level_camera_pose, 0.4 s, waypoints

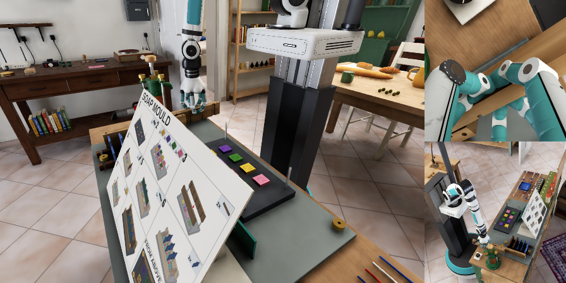R -82 375 888, 0 100 0, 54 0 -84, 18, tips 0 -11 138, 10 -11 139, 8 18 142, -7 19 142, -11 -11 140. Base. Camera 441, 0 52 86, 100 0 0
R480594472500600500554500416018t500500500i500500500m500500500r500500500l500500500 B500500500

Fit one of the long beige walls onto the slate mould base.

R480589472500600500554500416003t500513490i478515480m488468475r510468476l521522479
